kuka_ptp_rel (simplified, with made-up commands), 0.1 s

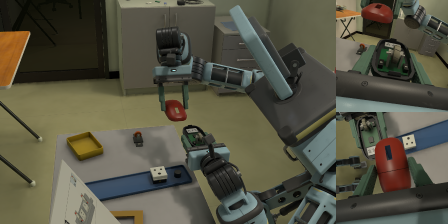R joints 139 11 -53 76 -78 101 -23, 552 19 205, -3 51 -86, 100 9 2, 60. L joints 75 24 -5 122 -80 70 -27, 500 100 138, 14 -99 0, -99 -14 -2, 60. Torso joints 173. Camera 732 998 734, -14 -86 -48, -99 15 3

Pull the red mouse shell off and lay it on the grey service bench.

R: PTP_REL {A1 -1.99, A2 2.32, A3 -0.09, A4 2.22, A5 -0.79, A6 -0.93, A7 -0.28}
R: GRIP(49.9)
L: PTP_REL {A1 0.04, A2 0.02, A3 -0.01, A4 0.19, A5 -0.06, A6 -0.04, A7 0.17}
L: GRIP(50.2)
